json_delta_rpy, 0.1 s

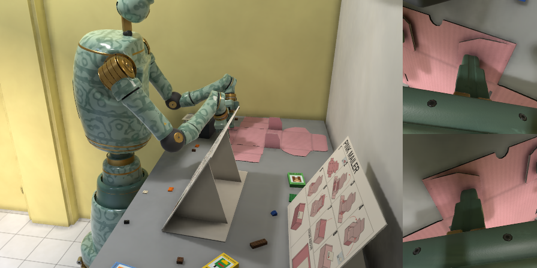R 490 10 823, 25 32 -91, 20 91 38, 0. L 522 135 823, 8 -42 -91, 31 87 -38, 0. Base. Camera 371 -1537 1495, 0 92 -39, 100 -1 -1

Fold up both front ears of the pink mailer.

{"right": {"position": {"x": -0.7, "y": 0.8, "z": 0.0}, "rotation": {"roll": 0.1, "pitch": 0.0, "yaw": -0.2}}, "left": {"position": {"x": 0.3, "y": 1.0, "z": -0.1}, "rotation": {"roll": -0.3, "pitch": 0.0, "yaw": -0.5}}}
